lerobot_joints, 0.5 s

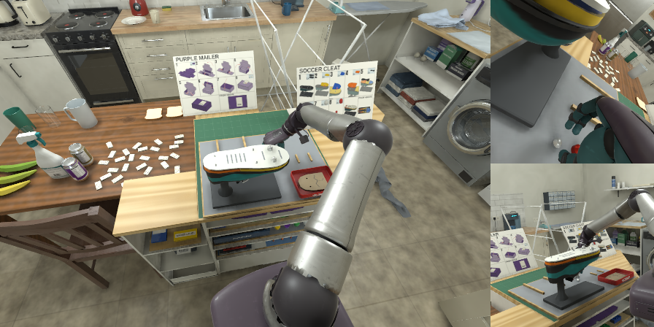R joints 49 70 42 60 -3 68 -104, 601 -184 62, 0 0 -100, 22 98 0, 30, tips 15 24 124, 24 69 125, 6 69 125, -10 40 66, -22 39 60. Torso joints 767. Base. Camera 17 127 770, 62 -20 -76, -31 -95 0
{"j1.pos": 48.7, "j2.pos": 70.0, "j3.pos": 41.7, "j4.pos": 59.6, "j5.pos": -3.5, "j6.pos": 67.9, "j7.pos": -103.6, "grip.pos": 31, "thumb_x.pos": 14.9, "thumb_y.pos": 24.5, "thumb_z.pos": 124.2, "index_x.pos": 23.6, "index_y.pos": 69.4, "index_z.pos": 125.1, "middle_x.pos": 6.4, "middle_y.pos": 69.1, "middle_z.pos": 125.5, "ring_x.pos": -9.9, "ring_y.pos": 39.8, "ring_z.pos": 65.9, "little_x.pos": -21.5, "little_y.pos": 38.8, "little_z.pos": 59.5, "t1.pos": 767.0, "forward.pos": 0.0, "left.pos": 0.0, "turn_left.pos": 0.0}

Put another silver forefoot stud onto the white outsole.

{"j1.pos": 48.6, "j2.pos": 70.8, "j3.pos": 41.6, "j4.pos": 59.3, "j5.pos": -3.7, "j6.pos": 67.6, "j7.pos": -104.3, "grip.pos": 31, "thumb_x.pos": 14.3, "thumb_y.pos": 24.7, "thumb_z.pos": 124.3, "index_x.pos": 23.7, "index_y.pos": 70.0, "index_z.pos": 125.1, "middle_x.pos": 6.4, "middle_y.pos": 69.2, "middle_z.pos": 125.5, "ring_x.pos": -10.0, "ring_y.pos": 39.8, "ring_z.pos": 65.8, "little_x.pos": -21.3, "little_y.pos": 38.7, "little_z.pos": 59.6, "t1.pos": 767.0, "forward.pos": 0.1, "left.pos": 0.2, "turn_left.pos": 0.0}
